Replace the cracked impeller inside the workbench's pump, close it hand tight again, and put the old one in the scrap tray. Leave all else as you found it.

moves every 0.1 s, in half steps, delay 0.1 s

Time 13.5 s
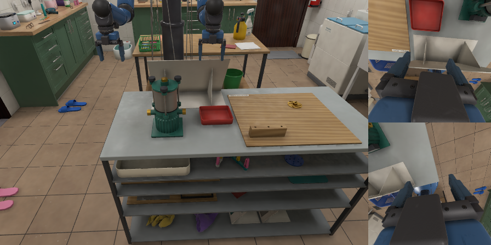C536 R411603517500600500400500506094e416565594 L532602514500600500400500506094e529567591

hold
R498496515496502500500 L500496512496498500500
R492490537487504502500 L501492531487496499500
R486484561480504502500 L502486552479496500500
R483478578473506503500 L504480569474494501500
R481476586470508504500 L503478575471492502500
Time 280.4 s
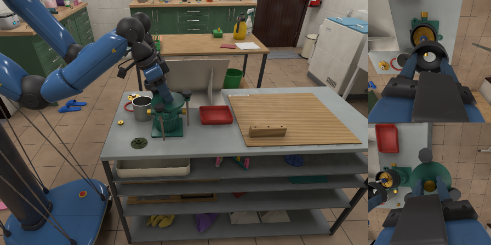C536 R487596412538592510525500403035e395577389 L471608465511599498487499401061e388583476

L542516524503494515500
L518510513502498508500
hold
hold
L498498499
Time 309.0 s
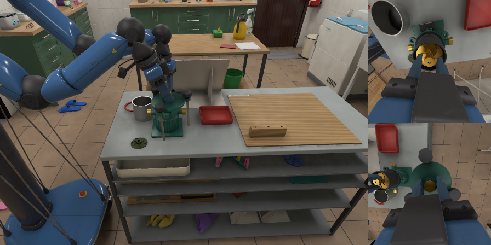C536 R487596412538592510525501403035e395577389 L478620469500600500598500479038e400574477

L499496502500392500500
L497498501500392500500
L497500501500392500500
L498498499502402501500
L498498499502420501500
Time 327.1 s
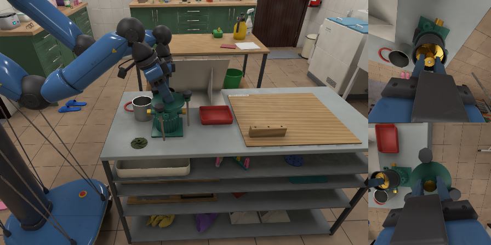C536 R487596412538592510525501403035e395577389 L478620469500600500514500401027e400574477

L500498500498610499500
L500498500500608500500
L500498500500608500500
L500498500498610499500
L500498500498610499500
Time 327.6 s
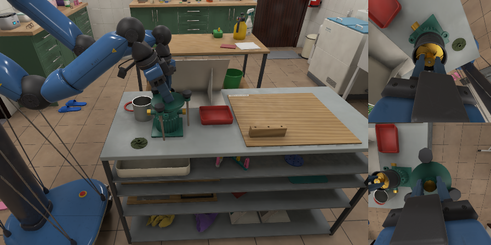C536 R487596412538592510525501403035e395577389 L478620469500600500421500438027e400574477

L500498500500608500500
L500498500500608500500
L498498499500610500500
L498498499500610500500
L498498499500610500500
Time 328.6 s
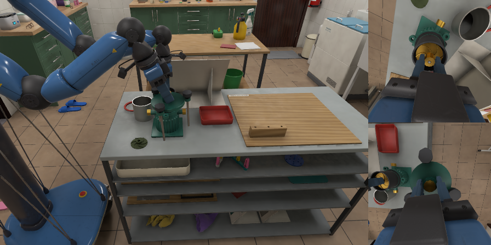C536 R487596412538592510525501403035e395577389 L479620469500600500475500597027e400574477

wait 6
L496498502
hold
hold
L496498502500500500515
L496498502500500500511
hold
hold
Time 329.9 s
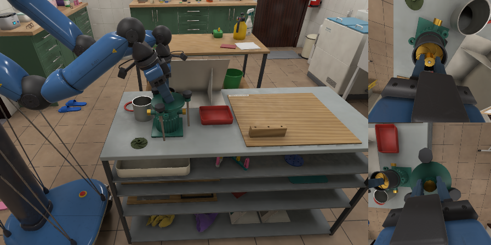C536 R487596412538592510525501403035e395577389 L479620469500600500482500598027e400574477

hold
hold
L498498499500474500500
L498498499500430500500
L498498499500400500500
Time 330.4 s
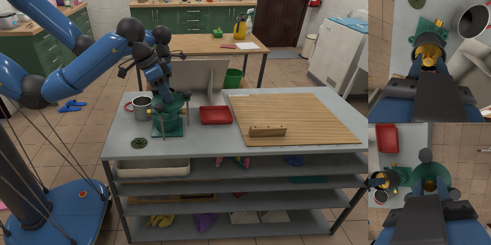C536 R487596412538592510525501403035e395577389 L478620470500600500467500594038e399574477

L498498499500392500500
L498498499500392500500
L498498499500392500500
L497498501500390500500
L497498501500390500500
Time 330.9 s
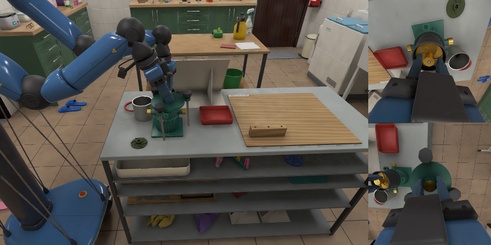C536 R487596412538592510525501403035e395577389 L478620469500600500402500520038e400574477

L500498500500392500500
L500498500500392500500
L497498501500390500500
L497498501500390500500
L498498499500392500500
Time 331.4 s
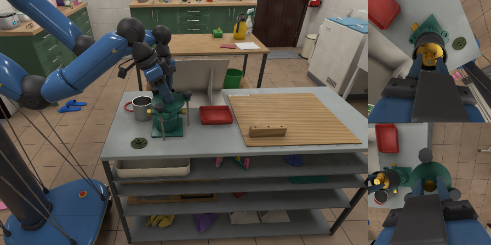C536 R487596412538592510525501403035e395577389 L478620469500600500434500425038e399575477

L498498499500392500500
L497498501500390500500
L497500501500390500500
L497500501500392500500
L498498499500392500500
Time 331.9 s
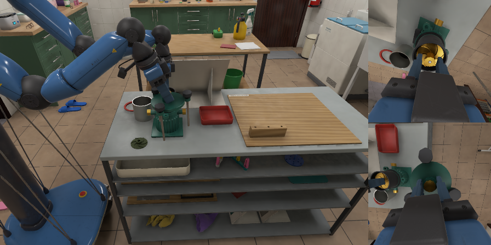C536 R487596412538592510525501403035e395577389 L478620469500600500531500405038e399575477

L498498499500390500500
L499498502500392500500
L499498502500392500500
L498498499500390500500
L498498499500390500500
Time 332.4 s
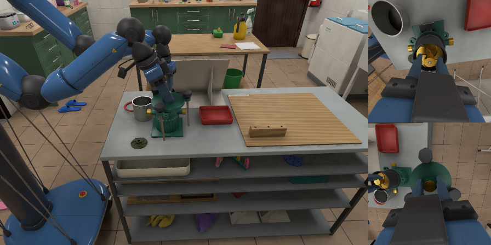C536 R487596412538592510525501403035e395577389 L478620470500600500598500479038e399574477

L497498501500392500500
L497498501500392500500
L498498499500390500500
L500498500500398500500
L499498502501410498500
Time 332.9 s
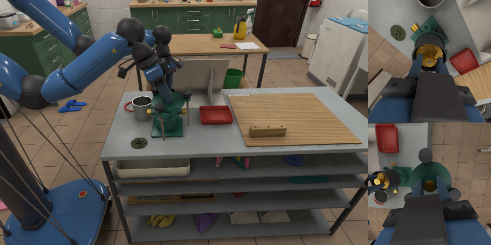C536 R487596412538592510525501403035e395577389 L478620469499600500568500574038e400574477

L497498501501436498500
L498498499500470500500
L498498499
hold
L497498501500502500462
hold
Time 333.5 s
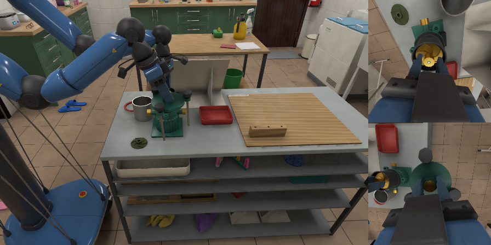C536 R487596412538592510525501403035e395577389 L478620469500600500535500594038e400574477

hold
hold
hold
hold
L499500502500524500500
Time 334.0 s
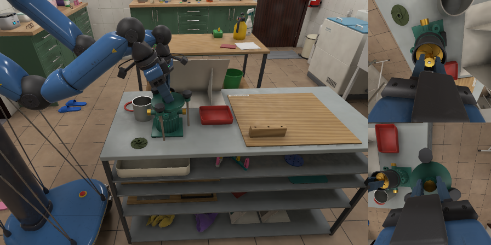C536 R487596412538592510525501403035e395577389 L478620469500600500535500594027e400574477

L499500502500568500500
L499500502500600500500
L499500502500608500500
L498500499500608500500
L498500499498610499500
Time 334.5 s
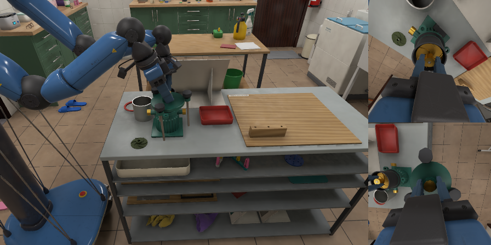C536 R487596412538592510525501403035e395577389 L478620469500600500590500544027e400574477

L497500501498610499500
L497500501500610500500
L497500501500610500500
L496500500500608500500
L496500500500608500500
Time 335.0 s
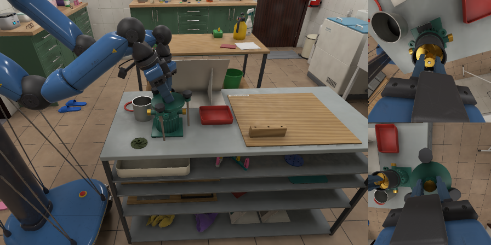C536 R487596412538592510525501403035e395577389 L479620469500600500583500444027e400574477

L496500500500610500500
L496500500500610500500
L495500501500610500500
L495500501500610500500
L495500501499608502500
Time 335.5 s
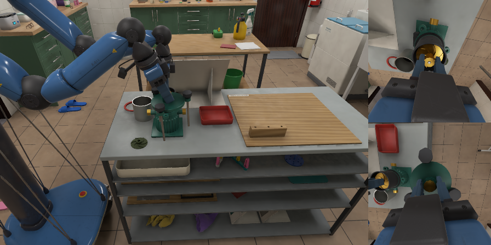C536 R487596412538592510525501403035e395577389 L479620469501600500492500400027e400574476

L495500501499608502500
L495500501500608500500
L494500503500610500500
L495500504499610502500
L495500504500610500500
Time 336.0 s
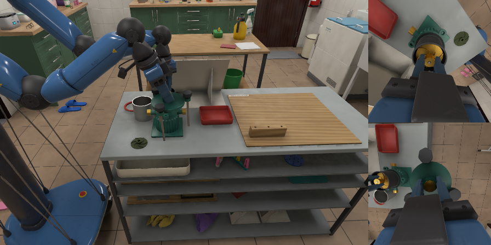C536 R487596412538592510525501403035e395577389 L479620469500600500410500456027e399575477

L495500504500608500500
L496500502500608500500
L496500502500608500500
L496500502500582500500
L497500501502540501500
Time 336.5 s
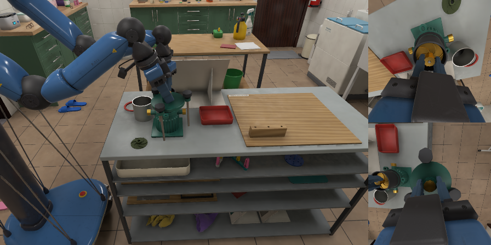C536 R487596412538592510525501403035e395577389 L479620469500600499414500552027e399574477

L496500500
hold
hold
L496498500500502500514
L496498500500502500511
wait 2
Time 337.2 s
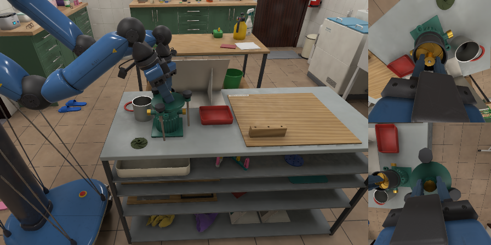C536 R487596412538592510525501403035e395577389 L479620469500600500419500559027e400574477

L497498501
hold
hold
hold
hold
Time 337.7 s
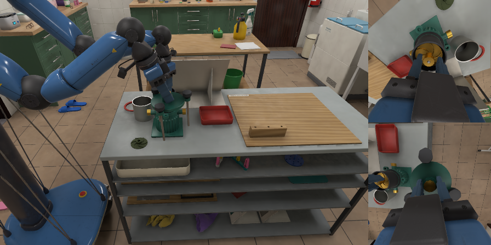C536 R487596412538592510525501403035e395577389 L478620469500600500420500560038e399574477

hold
L498498499
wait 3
L500474500
L498454499
L497458501
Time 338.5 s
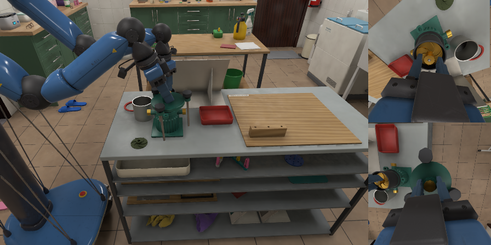C536 R487596412538592510525501403035e395577389 L479617469500600500420500560038e400574477

L494474503500498500521
L493484505500484500500
L491490508499466502500
L486498513498450499500
L482502515498434499500
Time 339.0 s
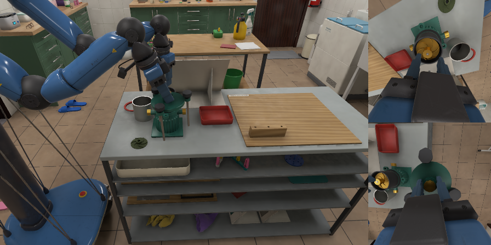C536 R487596412538592510525501403035e395577389 L477611471500600500410500545051e400574477

L477504519498420499500
L473508524500408500500
L467516529500404500500
L463524532499402497500
L454534536498402499500
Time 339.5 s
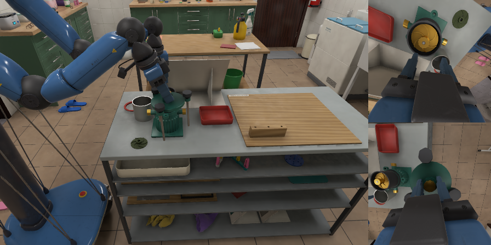C536 R487596412538592510525501403035e395577389 L470615477502600499407502465059e394579480

L448544539499402502500
L441554542499404502500
L437562545499408502500
L438564543499416502500
L442562541499424502500
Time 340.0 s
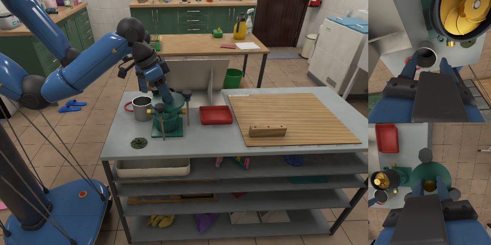C536 R487596412538592510525501403035e395577389 L455629489502600500471500404059e378589484

L452552532501440503500
L464536523501460503500
L481518512500480500500
L494504503500494500500
L498500499
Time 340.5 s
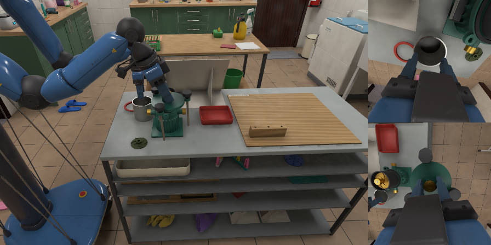C536 R487596412538592510525501403035e395577389 L446640495501600500511500401059e367594486

hold
hold
hold
L498520499
L500542500
L498544499
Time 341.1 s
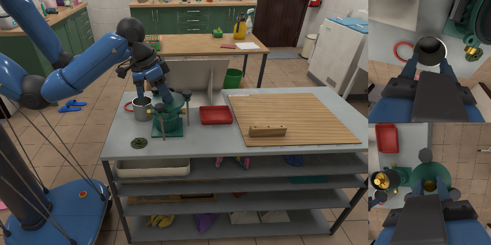C536 R487596412538592510525501403035e395577389 L446642495500600500511500401059e367594486

L498538499
L498530499
L498522499
hold
hold
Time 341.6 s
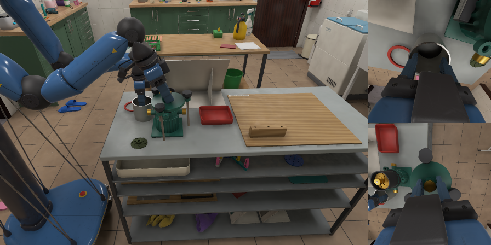C536 R487596412538592510525501403035e395577389 L446652495500600500511500401059e366594486

L499498502
hold
hold
hold
L498498499500500500516
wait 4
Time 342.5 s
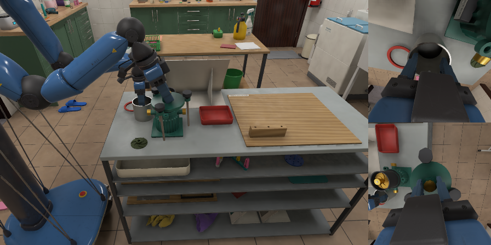C536 R487596412538592510525501403035e395577389 L446652495500600500511500401064e366594486

hold
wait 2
R498490499 L499494502
R498478499e500482500 L499482502e500482500
R497460501e500464500 L500464500e500464500
R496448500e500456500 L498450499e500456500
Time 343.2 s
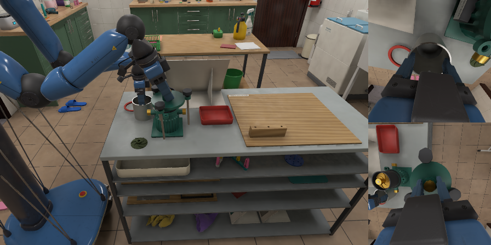C536 R487593412538592510525501403035e395576389 L446650495500600500511500401072e366593486

R494446499e502458501 L497448498e498458499
R497450498e502458501 L497452498e498460499
R498462499e497462501 L497464501e500460500
R500480500e496476500 L499480502e500474500
R497494501 L500494500
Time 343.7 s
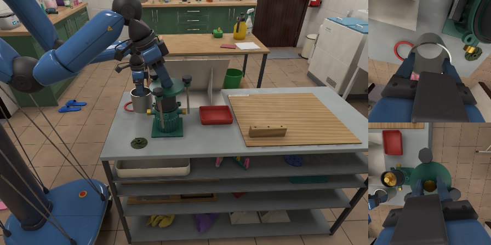C536 R487582412538592510525500403035e396564389 L446638495500600500511500401072e366581486

hold
hold
hold
hold
L504468498500500493500
L511440497501502487500
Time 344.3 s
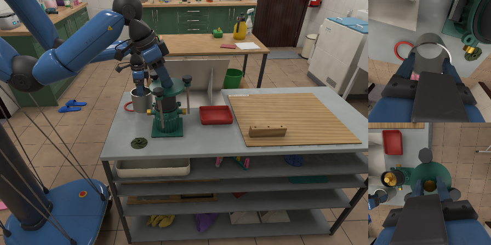C536 R487582412538592510525501403035e395564389 L446639495500600500511500401072e366580486

L516418496503504483500
L519408495502504480500
L522402494502504480500
L523402492502504480500
L528402491502506476500
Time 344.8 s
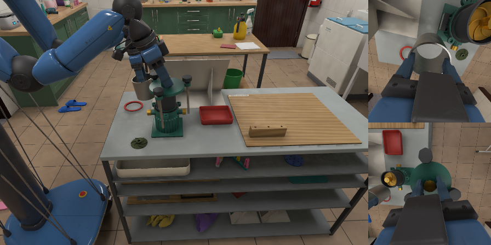C536 R487582412538592510525501403035e395564389 L451617494516599501508500400072e365581485

L532406488502506476500
L537410484503504483500
L545416478501504491500
L557436466499506502500
L564462456499506513500
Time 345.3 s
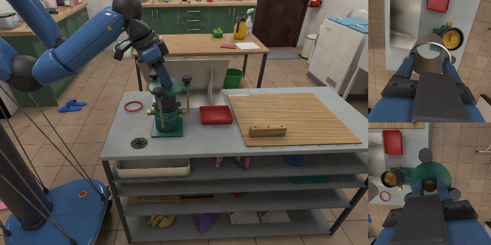C536 R487582412538592510525500403035e395564389 L461592490532595502503501400072e373577484

L565486447498506520500
L556506442499508522500
L536518445499510525500
L519524451501512526500
L506522462501510522500
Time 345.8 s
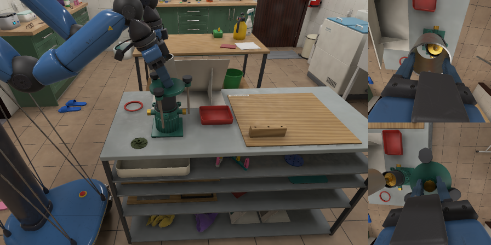C536 R487582412538592510525501403035e395564389 L477590476513599499496500400072e396564479

L500518472500506516500
hold
L498500496499502502500
hold
hold
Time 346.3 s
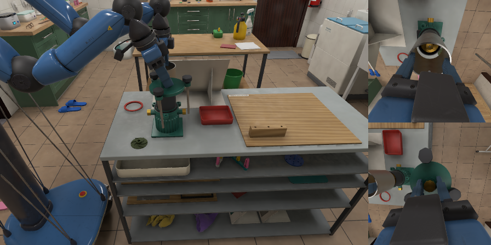C536 R487582412538592510525501403035e395564389 L478595469500600499490499400072e402558477

hold
hold
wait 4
L497514501
L497532501503500499500
L497538501
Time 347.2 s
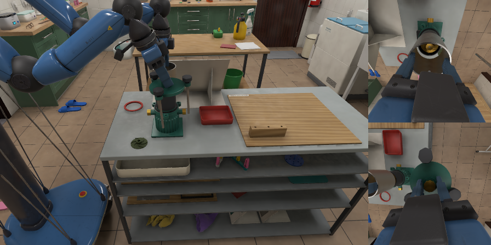C536 R487582412538592510525501403035e395564389 L479597469500600499490499400072e401559477

L498536499
L497538501
L497538501
L497536501
L496536500
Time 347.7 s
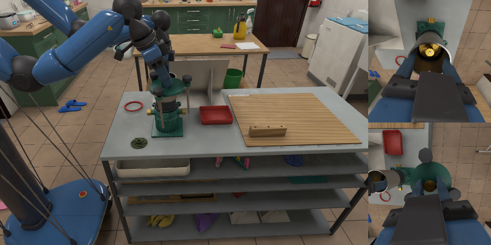C536 R487582412538592510525501403035e395564389 L479608469500600501490501400072e399561477

L496534500
L498530499
L498524499
L497518501
L497510501
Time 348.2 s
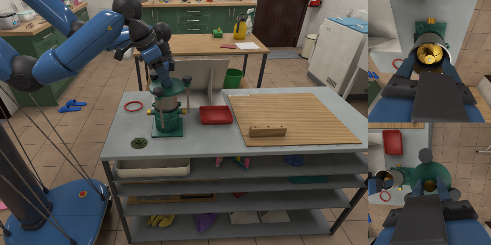C536 R487582412538592510525501403035e395564389 L479618469500600501490501400072e399561477

hold
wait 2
L498498499500500500490
L498498499500500500490
L497498501500500500490
hold
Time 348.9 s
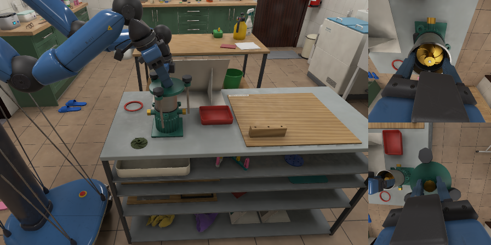C536 R487582412538592510525501403035e395564389 L478620469500600500490500400072e399561477

L498498499500500500496
L498498499
hold
hold
hold
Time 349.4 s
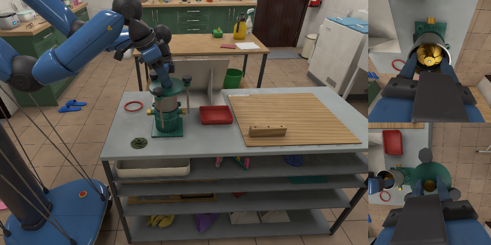C536 R487582412538592510525501403035e395564389 L478620469500600500490500400062e399561477

hold
hold
L497476501
L497456501
L497460501
L494472503500500500490
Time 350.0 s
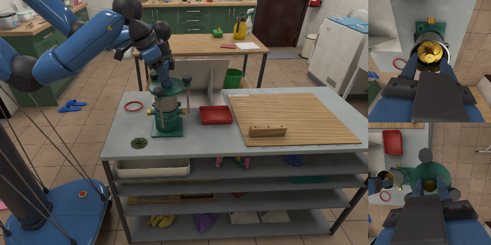C536 R487582412538592510525501403035e395564389 L478615469500600500490500400059e399561477

L487480506500498500500
L480488511
L464494523501496498500
L446496534499494497500
L431500544499492497500
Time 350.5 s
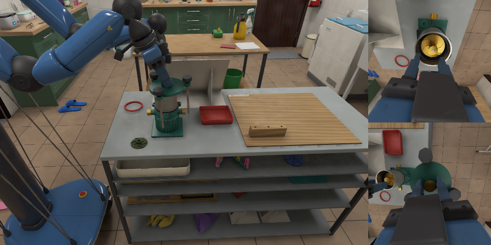C536 R487582412538592510525501403035e395564389 L474610472501600501492501400049e394565478

L422506552501490498500
L422520556500490500500
L428536558500490500500
L437552558500486500500
L444560558500482500500
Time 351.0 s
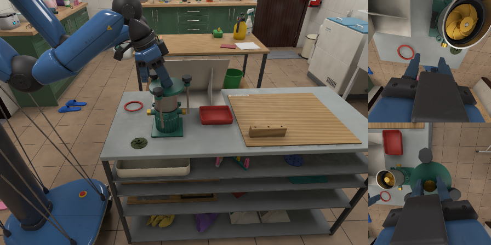C536 R487582412538592510525501403035e395564389 L454615486503600500501500400049e375577484

L450566554499480502500
L453570554501480503500
L454572552502482501500
L457574551502484501500
L459574551500484500500
